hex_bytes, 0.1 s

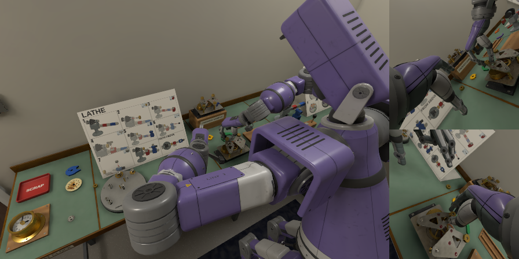R 161 637 651, 1 100 0, -84 1 55, 15, tips 15 32 125, 24 61 126, 6 63 125, -10 43 56. L 32 593 572, -2 89 46, -10 45 -89, 96, tips 15 12 123, 24 -105 124, 6 -106 125, -10 -40 66. Base. Camera 713, 0 67 74, 100 0 0

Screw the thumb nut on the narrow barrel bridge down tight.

8008008008078025EAC3C8008008008008008008008008008007F281C800800800800800800000800800800800800800800800800800800800800800800
